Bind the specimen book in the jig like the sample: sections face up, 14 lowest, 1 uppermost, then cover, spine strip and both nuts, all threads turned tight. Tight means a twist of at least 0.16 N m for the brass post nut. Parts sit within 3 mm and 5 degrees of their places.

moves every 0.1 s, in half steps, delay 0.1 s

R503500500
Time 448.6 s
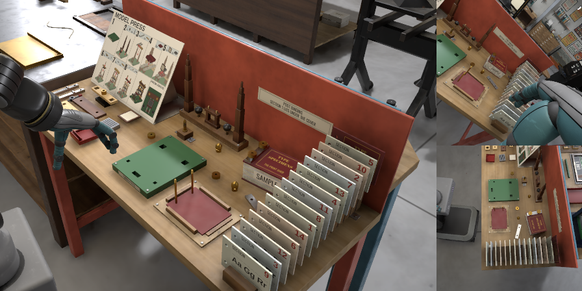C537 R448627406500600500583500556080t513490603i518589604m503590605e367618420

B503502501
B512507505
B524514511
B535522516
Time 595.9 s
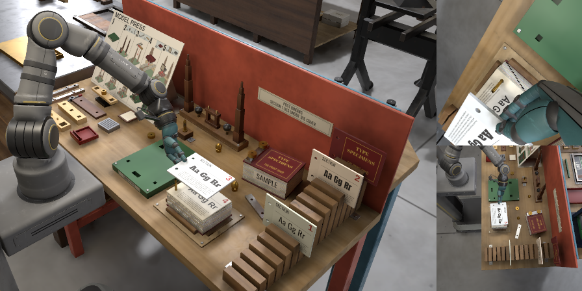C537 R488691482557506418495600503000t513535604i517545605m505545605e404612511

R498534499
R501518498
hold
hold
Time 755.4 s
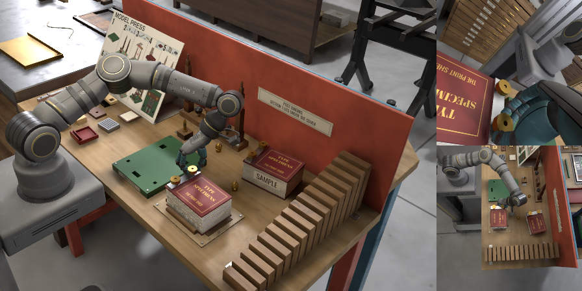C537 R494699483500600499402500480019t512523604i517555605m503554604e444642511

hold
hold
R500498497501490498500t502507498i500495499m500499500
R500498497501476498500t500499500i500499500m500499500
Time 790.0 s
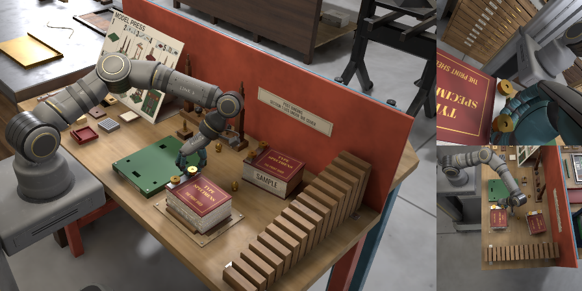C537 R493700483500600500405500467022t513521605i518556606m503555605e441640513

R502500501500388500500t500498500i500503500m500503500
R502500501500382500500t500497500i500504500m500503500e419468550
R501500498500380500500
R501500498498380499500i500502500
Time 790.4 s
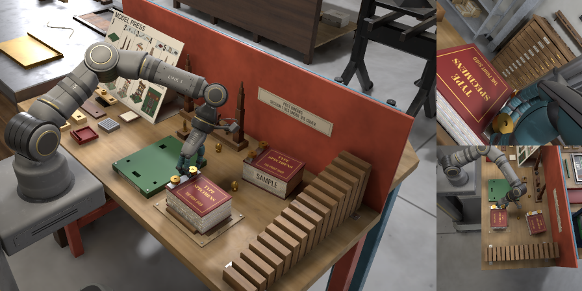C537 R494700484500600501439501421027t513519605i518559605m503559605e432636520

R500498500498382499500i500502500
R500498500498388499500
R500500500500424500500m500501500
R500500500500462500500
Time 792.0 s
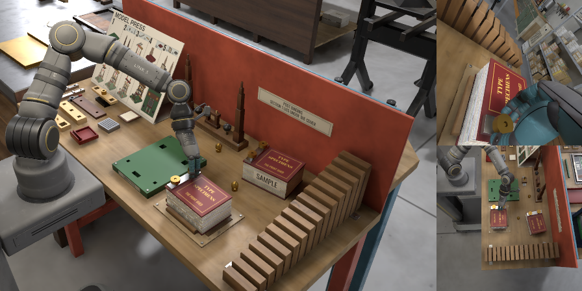C537 R494700483500600500524500403024t513520605i517557605m503557606e413623521

Rt500505499i500497499m500499499
R501500498t501512497i500494498m500498499
Rt502520494i499490496m500497498
Rm500496498
Rt501519494i499488496m501494498
Rt502521493i500487496m501494498
R500500497500508500500
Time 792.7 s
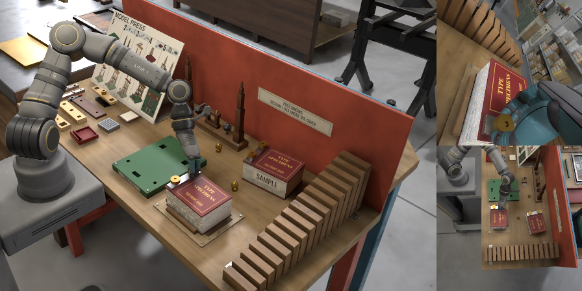C537 R494700483500600500524500403019t513523604i517555605m503554604e413623521

R501500498500520500500
R501500498500532500500
R501500498500538500500
R500500497500540500500
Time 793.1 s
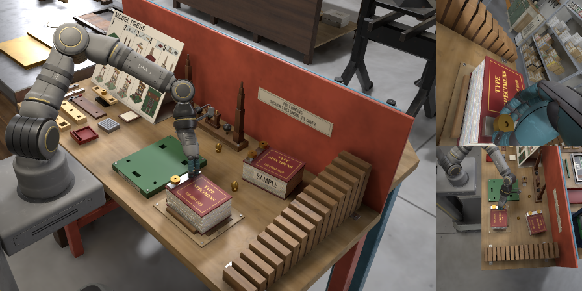C537 R494700483500600500511500401018t512523604i519554605m504555605e415625522

R498500499500540500500
R498500499499536502500
R498500499500532500500
R498500499500524500500t507521493m500493497
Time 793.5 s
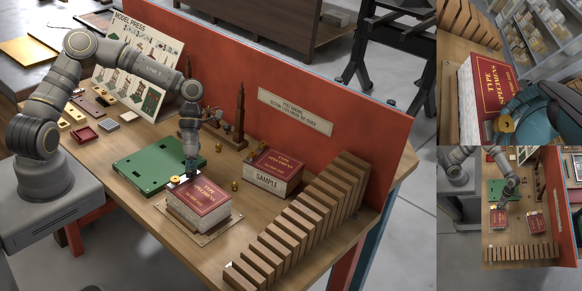C537 R494700483500600500488500401018t509523604i519553605m504555605e420629523

R498500499500514500500
hold
Rt509521493
hold
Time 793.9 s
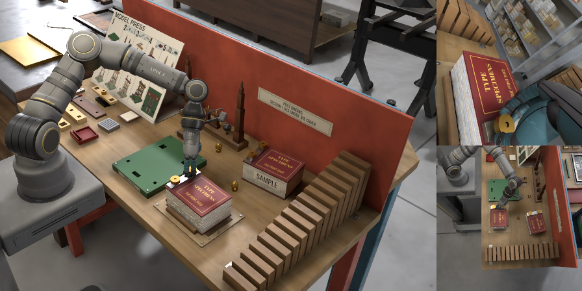C537 R494700483500600500480500402018t509523604i519553605m504555605e422631523

hold
Rt510521493m500493498
R500498500500496500500t505511497i499494498m500496499
R500498500500486500500t499500500i500499500m501500500
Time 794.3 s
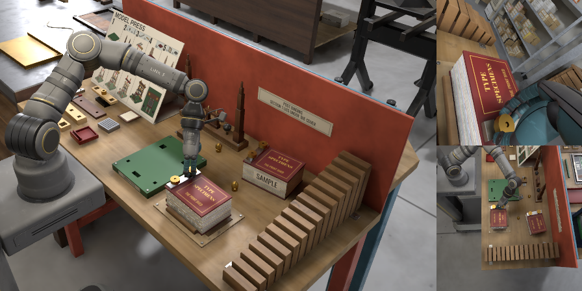C537 R494700483500600500480500402018t510523604i519553605m503555605e422631523

R500498500500464500500t499499500i500501500m500501500
R500500500500436500500t500499500i500502500m500502500
R500500500500412500500t500499500i500502500m500502500
R500500500500402500500t500498500i500503500m500503500
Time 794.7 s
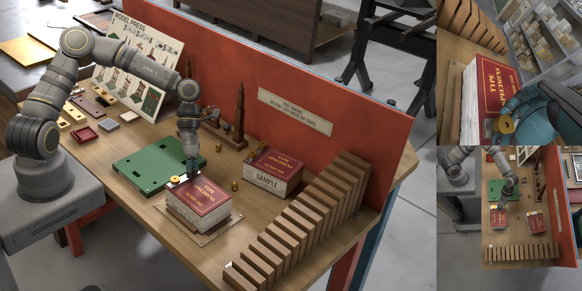C537 R494700483500600500507500400023t510521604i520555605m503557605e418628523

R500500500500418500500t499496500i500504500m500504500
R500500500500452500500i500503500m500502500
Rt501498500i499502500m500501500
Rt502500500i499502500m500501500
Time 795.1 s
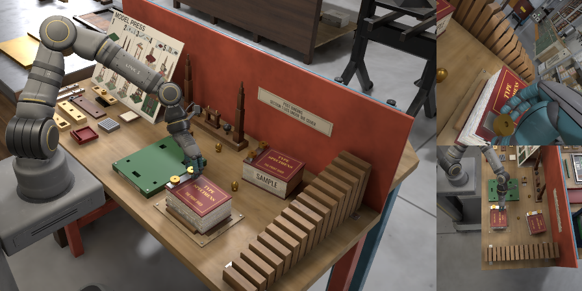C537 R493700483500600500549500413030t510517604i519559605m504560605e409618517

hold
Rt502500500i499501500
Rt502506500i499496500m500495500
Rt501505500m500495500
Rt501505500i500496500m500495500
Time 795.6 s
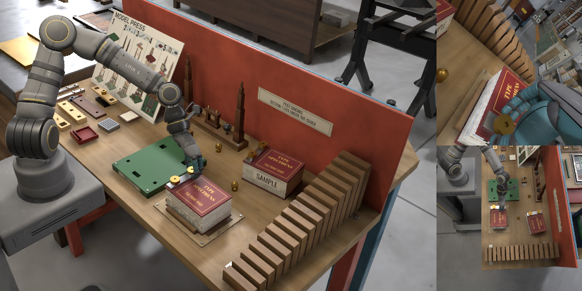C537 R494700483500600500549500413026t512520604i518559605m504558605e409618517

Rt500499500i500496500m500495500
R500500497i500496500
Rt501505499i500498500m500499500
R500500500t502518495i499492497m500497498
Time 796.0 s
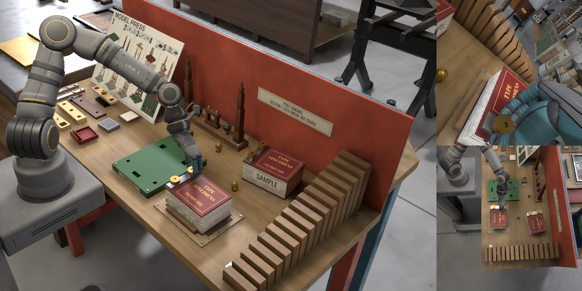C537 R493700483500600500549500413022t513520605i518555605m503554605e409618517

Rt503528490i499486495m500494497
Rt503529488i499483493m500492496
Rt503528489i499482493m500490496
Rt503525491i499484494m501491497
Rt503526490i500483494m501492497
R501498498500506500500
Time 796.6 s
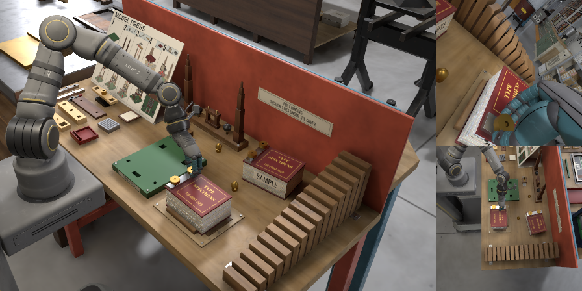C537 R493700483500600500549500413018t512523604i517555605m503553605e409618517

R501498498500520500500t503526490
R501500498500532500500t503525490i499484494m500493497
R501500498500538500500t503524491i498485494
R501500498500538500500t504523492i498486495
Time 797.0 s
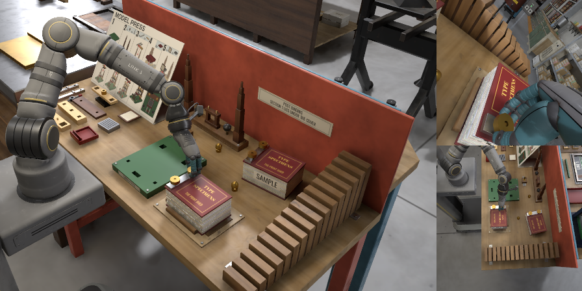C537 R493700483500600500537500407017t511523604i519554605m503553605e410620519

R501498498500540500500
R498498499500540500500t507522492i499487495m501493497
R498498499500540500500t509522493i498488496
R498500499500538500500t510521493
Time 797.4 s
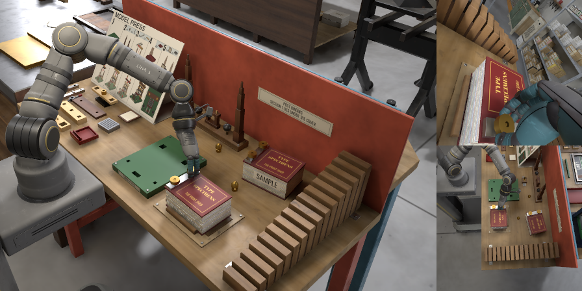C537 R493700483500600500514500401017t507524604i519553605m504554605e414625522

R500498500502540501500
R500500500502536501500t511521493
R500500500500532500500
R500500500500524500500t513521493
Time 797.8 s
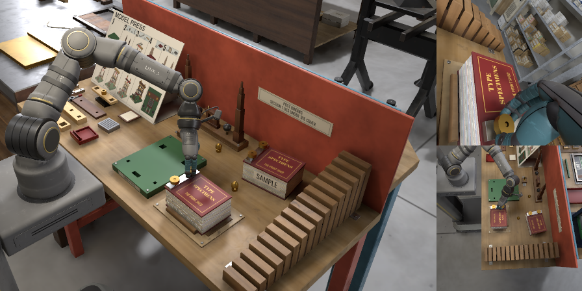C537 R493700483500600500491500400018t507523604i518554605m504554605e419629523

R500498500500522500500
R500498500500516500500
Rt514522493
hold
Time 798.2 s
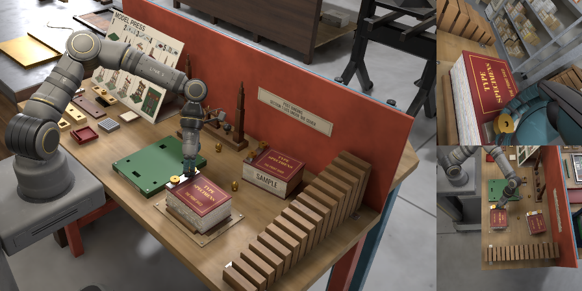C537 R493700483500600500479500402018t507523604i518554605m504554605e422631523

hold
R500500500502510501500t515522492
R500500500502518501500
R500500500500522500500
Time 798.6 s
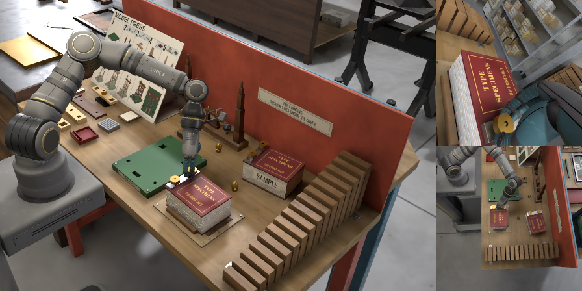C537 R493700483500600500477500403018t508523604i518554605m504554605e422631523

R500500500500520500500
R498500499500514500500
Rt513523491i499487495m499492497
hold
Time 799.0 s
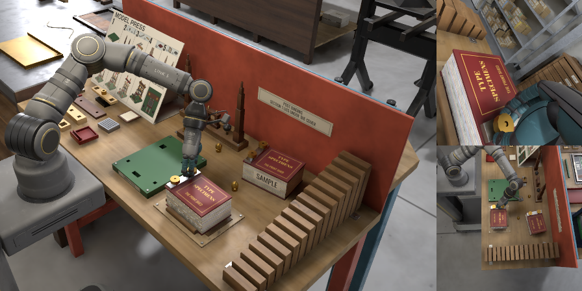C537 R493700483500600500467500405019t510523604i518554605m504555605e425633523

hold
Rt507512497i499493498m501497499
Rt499500500i499500500m501501500
Rt500499500i499501500m501502500
Rt500498500i499502500m501502500
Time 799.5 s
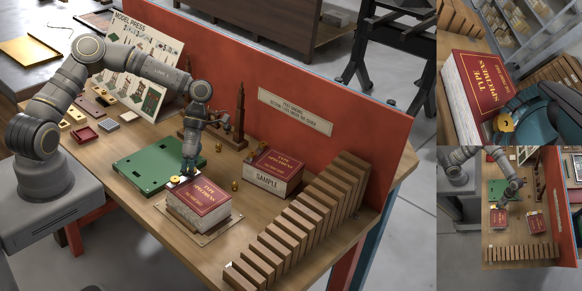C537 R493700483500600500467500406020t510522604i519555605m503554605e425633522

Rt500498500i500502500m500503500
Rt500498500i500502500m500503500
Rt501495500i500506500m500505500
Rt502496500i499507500
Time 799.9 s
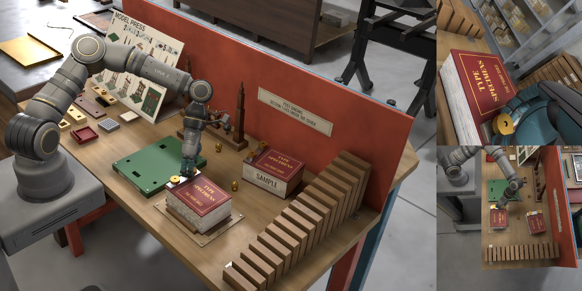C537 R493700483500600500466500406025t510519604i518557605m504557605e425633522

Rt502498500i499507500m500503500
Ri500501500
Rm500502501
Ri500498500
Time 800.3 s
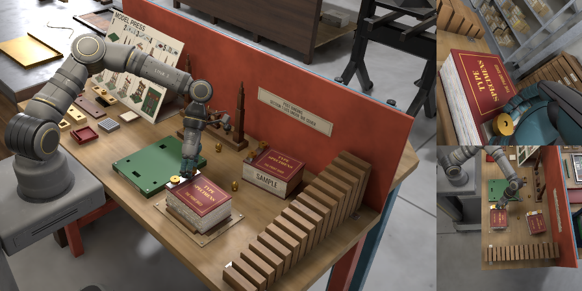C537 R493700483500600500466500406034t512516604i518564605m504561605e425633522

Rm500502501
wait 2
R500492500t501495500i500505500m500508500
R500482500m500509500
R496464502m500506500
R491448505m500501500
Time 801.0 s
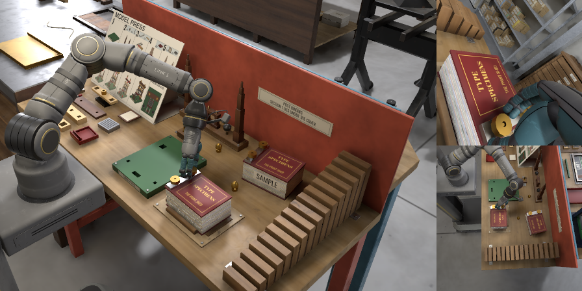C537 R493699483500600500466500406041t513513604i518566605m504568605e425632522

R478436508500492500500m500498500
R468432510500484500500
R455440510500468500500
R447448508500454500500
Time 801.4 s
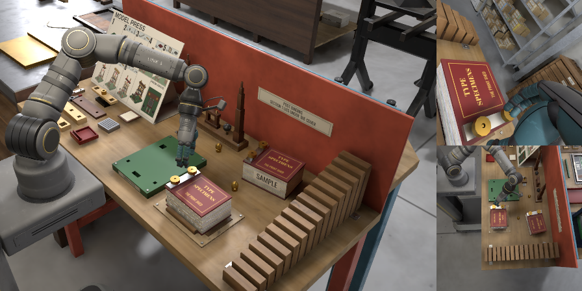C537 R490688485500600500470500405044t513511604i518567605m504568605e419626521

R442458504500444500500e389446477
R441462503499440502500
R443464502499440502500
R446468502499442502500
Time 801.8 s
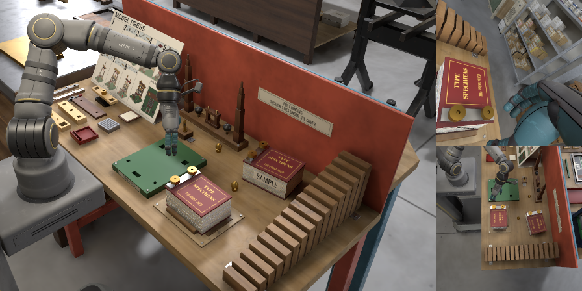C537 R480680486501600500502500400044t513511604i518567605m504568605e400617517

R457474501499454502500
R472482503499468502500
R487490503500484500500
hold
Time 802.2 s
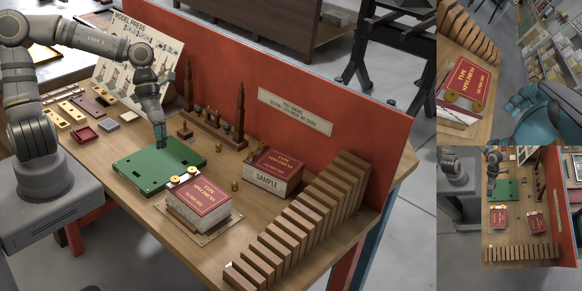C537 R471675486500600500532500405044t513511604i518567605m504568605e384612510

hold
hold
hold
R500500500
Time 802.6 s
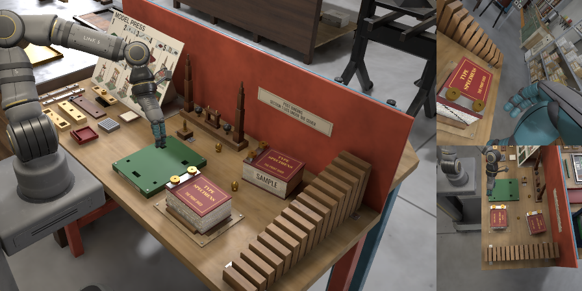C537 R471674486501600500534500406044t513511604i518567605m504568605e382612510

hold
hold
hold
hold
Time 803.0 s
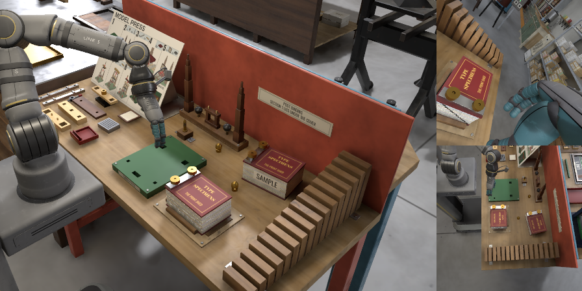C537 R470674486500600500534500406044t513511604i518567605m504568605e382612510

hold
hold
hold
hold
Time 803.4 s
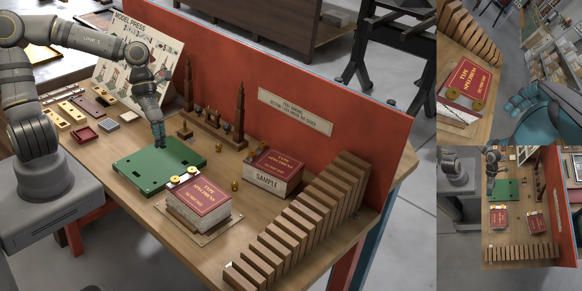C537 R470674486500600500534500406044t513511604i518567605m504568605e382612510

done
